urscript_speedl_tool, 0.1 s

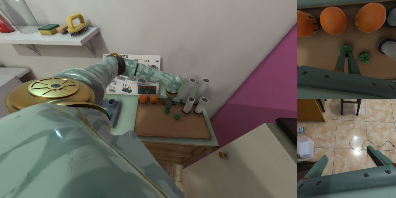R 94 873 -595, -4 81 -59, -97 -16 -16, 110. L 129 540 404, 0 100 -1, 94 0 -34, 11. Base. Head 50 49. Camera 1388, 0 75 66, 100 0 0

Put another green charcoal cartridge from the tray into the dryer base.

speedl(in_tool([0.000, 0.000, 0.000, 0.00, 0.00, 0.00]), a=5) # right
rq_move(0) # right
speedl(in_tool([-0.045, -0.187, -0.073, 0.00, 0.02, -0.27]), a=5) # left
rq_move(254) # left
set_base([0.000, 0.000, 0.00])
set_head([0.00, 0.00])
